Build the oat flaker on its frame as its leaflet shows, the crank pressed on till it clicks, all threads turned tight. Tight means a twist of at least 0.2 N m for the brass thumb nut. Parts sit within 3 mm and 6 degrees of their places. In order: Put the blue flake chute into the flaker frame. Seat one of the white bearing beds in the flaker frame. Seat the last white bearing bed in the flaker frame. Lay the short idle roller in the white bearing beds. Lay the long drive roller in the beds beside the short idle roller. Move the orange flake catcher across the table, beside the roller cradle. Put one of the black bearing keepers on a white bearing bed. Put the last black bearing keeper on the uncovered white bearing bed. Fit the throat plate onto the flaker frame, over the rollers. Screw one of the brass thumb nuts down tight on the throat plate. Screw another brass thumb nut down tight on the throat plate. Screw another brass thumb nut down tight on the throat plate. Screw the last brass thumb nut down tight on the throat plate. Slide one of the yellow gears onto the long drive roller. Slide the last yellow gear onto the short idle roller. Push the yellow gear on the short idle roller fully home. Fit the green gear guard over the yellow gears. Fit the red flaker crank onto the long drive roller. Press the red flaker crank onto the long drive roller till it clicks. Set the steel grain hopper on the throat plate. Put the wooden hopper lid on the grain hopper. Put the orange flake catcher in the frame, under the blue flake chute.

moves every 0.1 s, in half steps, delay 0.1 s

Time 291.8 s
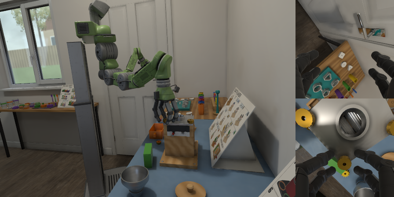C512 R515568445501600500569499428035t518474647i518525646m482525647r482474647e469528504 L502534728544581539560441554098t519557647i518443647m482443647r482557647e437541670

R498498499498396499500
R500498494498394501500
R501498489498394501500
R505498488498394501500
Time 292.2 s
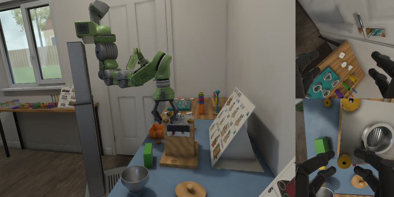C512 R515568445502600500600498495035t518474647i518525646m482525647r482475647e469525504 L502534728544581539560441554098t519557647i518443647m482443647r482557647e437541670

R510496491498394501500t500505500i500496500m500495500r500505500
R515496496498394499500
R512498499498418499500t500505500i500496500m500495500r500505500
R504498501498458501500t500505500i500496500m500495500r500505500
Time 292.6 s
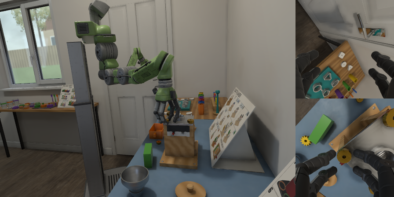C512 R518568443501600500575499566029t518478647i518523646m482522647r482478647e471520503 L502534728544581539560441554098t519557647i518443647m482443647r482557647e437541670

Ri500496500m500496500r500504500
Rt500501500i500499500m500499500r500501500
Rt500509496i500487495m500487495r500512495
Rt500520491i500473487m500473487r500527487
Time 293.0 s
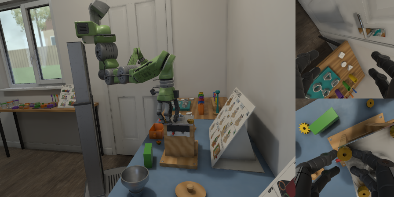C512 R518568442501600499562500579024t518481647i518520647m482518647r482482647e471519503 L502534728544581539560441554098t519557647i518443647m482443647r482557647e437541670

Rt500527486i500464480m500466480r500534480
Rt500525487i500466481m500477486r500523486
Rt500524489i500467484m500480489r500520489
Rt500523490i500469485m500482491r500518491
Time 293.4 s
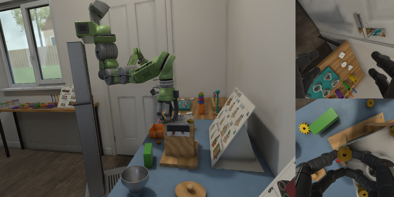C512 R518568442501600499562500578019t518483646i518518645m482505641r482495641e471519503 L502534728544581539560441554098t519557647i518443647m482443647r482557647e437541670

Rt501522490
Rt501521491i500471487m500484492r500516492
Rt500517493i500476490m500488494r500512494
Rt500515494i500479492m500491496r500509496
R497496503500506500500t500514495i500481493m500493497r500507497
R494496500502538499500t500512496i500483494m500495498r500505498e498486501 Le500502500
R488498495502574499500t500511496i500485495m500497499r500503499
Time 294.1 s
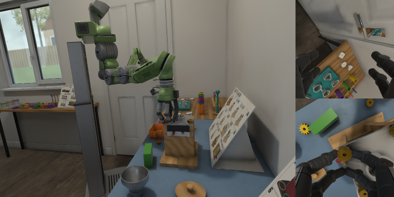C512 R518568442501600499565500576020t518482646i518518646m482506643r482494642e471519503 L502534728544581539560441554098t519557647i518443647m482443647r482557647e437541670

R486498495502592499500t500510496i500488496m500499499r500501499
R484498496502596499500t500508497i500491497m500501500r500499500
R483498498502596499500t500507498i500493498m500503501r500497501
R484498500500594500500
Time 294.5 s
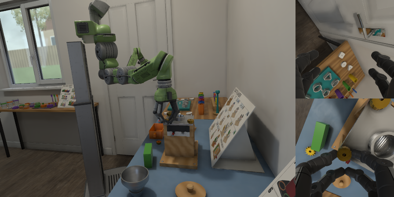C512 R516568441501600500598499521021t518481647i518518646m482507643r482493643e470520502 L502534728544581539560441554098t519557647i518443647m482443647r482557647e437541670

R485498504500594500500t500509497i500490497m500499500r500501500
R483498507502596499500i500490496
R484498508502596499500
R486498510502596499500t501507497i500491497m500501500r500499500e493514506 Le500502500
